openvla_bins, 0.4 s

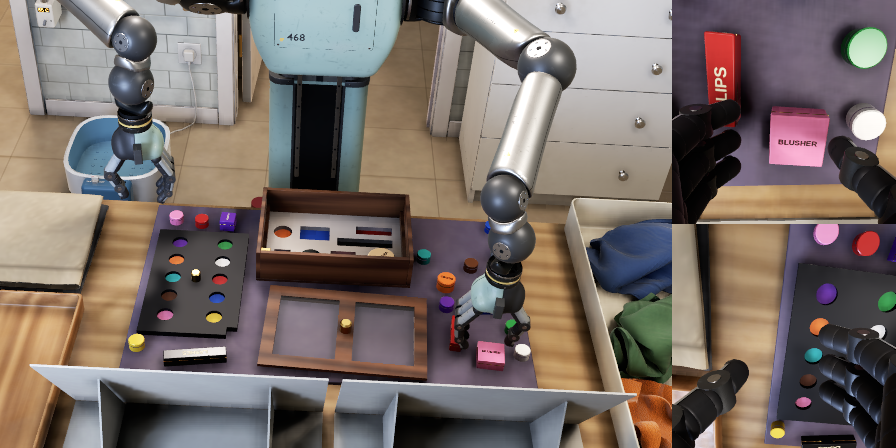R -362 -65 1795, -5 76 65, 98 -8 17, 50, tips 0 -35 145, 23 33 146, 0 33 146, -23 33 146. L 271 199 1717, -7 74 66, 99 13 -5, 62, tips 0 41 145, 23 -38 147, 0 -38 147, -23 -39 147. Base. Camera 1314, 6 -76 -65

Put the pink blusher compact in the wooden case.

128 128 128 128 128 128 101 128 128 128 128 128 128 128 128 128 128 128 128 134 135 126 129 125 125 124 128 128 128 128 128 128 128 128 128 128 128 128 128 128 128
